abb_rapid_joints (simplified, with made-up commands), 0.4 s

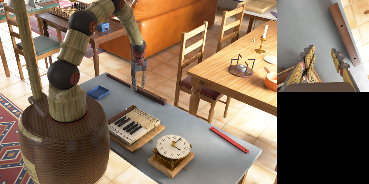R joints -21 40 29 76 -1 34 -53, 631 231 127, 0 -1 -100, 96 -27 1, 44. Torso joints 342. Base. Camera -385 -969 1095, 54 64 -54, 77 -64 2
MoveAbsJ [-21.2,40.1,29.0,76.3,-0.8,34.2,-52.6], v10, fine, tool0;
g_MoveTo 44.3;
Set_torso [342.1];
Set_base [0.0,0.0,0.0];

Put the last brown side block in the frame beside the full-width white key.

MoveAbsJ [-21.8,52.2,22.7,62.0,-0.5,42.4,-76.5], v300, fine, tool0;
Set_base [0.1,0.0,0.0];
